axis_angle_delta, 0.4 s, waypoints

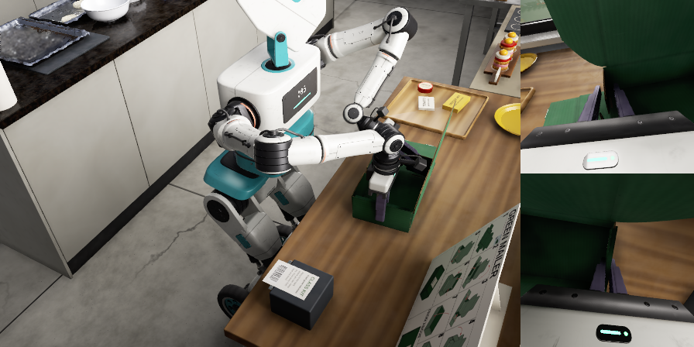R 484 -153 858, 0 0 -100, 11 -99 0, 9. L 503 97 864, 87 5 -49, 6 -100 0, 30. Base. Camera 834 -1143 1869, -47 61 -63, 83 55 -8

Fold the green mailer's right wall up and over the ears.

right position: 0.1 -0.2 -0.4; rotation: 0.31 0.51 -0.81 0.2; gripper: 0.4
left position: -1.1 -0.1 3.0; rotation: -0.04 0.99 0.14 13.2
base: 0.0 0.0 0.0
